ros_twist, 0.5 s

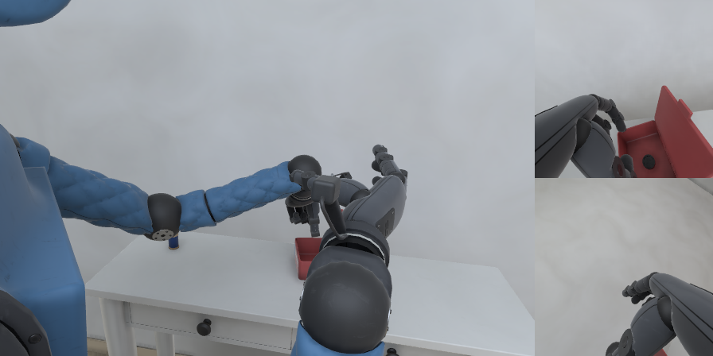R 469 -45 388, 25 96 10, 96 -26 13, 96, tips 17 -13 122, 29 106 124, 6 107 125, -18 107 121. L 686 249 111, 21 -11 -97, -35 -94 3, 19, tips 17 -21 107, 26 -71 109, 6 -43 70, -13 -40 62. Camera 129 -372 536, 53 78 -33, 83 -56 2

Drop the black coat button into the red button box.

right_twist: {linear: {x: 0.000, y: 0.000, z: 0.000}, angular: {x: 0.00, y: 0.00, z: 0.00}}
right_gripper: {position: 0.096}
right_thumb: {thumb_x: 0.000, thumb_y: 0.000, thumb_z: 0.000}
right_index: {index_x: 0.000, index_y: 0.000, index_z: 0.000}
right_middle: {middle_x: 0.000, middle_y: 0.000, middle_z: 0.000}
right_ring: {ring_x: 0.000, ring_y: 0.000, ring_z: 0.000}
left_twist: {linear: {x: -0.125, y: 0.017, z: 0.105}, angular: {x: 0.08, y: -0.40, z: 0.05}}
left_gripper: {position: 0.019}
left_thumb: {thumb_x: 0.000, thumb_y: 0.000, thumb_z: 0.000}
left_index: {index_x: 0.000, index_y: 0.000, index_z: 0.000}
left_middle: {middle_x: 0.000, middle_y: -0.001, middle_z: 0.003}
left_ring: {ring_x: 0.001, ring_y: 0.000, ring_z: 0.003}
